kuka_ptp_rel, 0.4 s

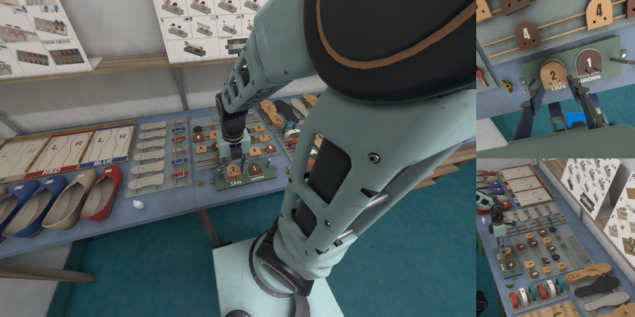R joints -39 1 -31 133 0 46 8, 340 44 57, 0 0 -100, 0 -100 0, 56. Torso joints 206. Base. Camera -5 116 552, 62 -16 -77, -25 -97 0

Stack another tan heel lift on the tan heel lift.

PTP_REL {A1 0.26, A2 1.36, A3 0.02, A4 0.73, A5 1.00, A6 -1.90, A7 -0.96}
GRIP(46.0)
